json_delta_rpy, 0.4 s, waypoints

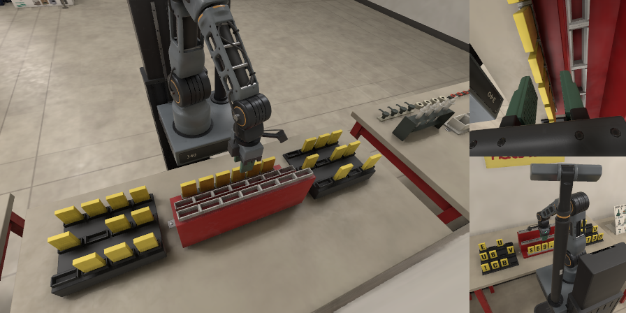R 369 60 137, 1 -1 -100, 100 -4 1, 32. Base. Camera 730 -173 658, -57 32 -76, 42 91 6

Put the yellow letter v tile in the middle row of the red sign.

{"arm": {"position": {"x": 21.1, "y": 146.3, "z": -5.3}, "rotation": {"roll": 0.5, "pitch": 0.0, "yaw": 0.0}}}
